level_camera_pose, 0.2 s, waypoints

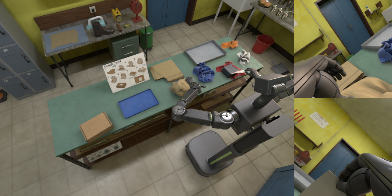R 920 1157 1012, -36 58 73, -25 -82 52, 0, tips 13 36 103, 18 45 105, 4 45 105, -11 42 102, -23 42 91. L 385 1179 902, 6 91 40, 26 37 -89, 44, tips 13 -11 104, 18 -67 105, 4 -68 105, -10 -69 102, -23 -70 92. Base. Camera 2177, -1 85 53, 100 1 0
R730789503464558573475418552000t500500500i500500500m500500500r500500500l500500500 L596795476506591540526537411044t500500500i500500500m500500500r500500500l500500500 B500500500

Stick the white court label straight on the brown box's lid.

Rt501510496i499492497m500497499 L596795475506591540526537411043m500501500l500499500 B500529501
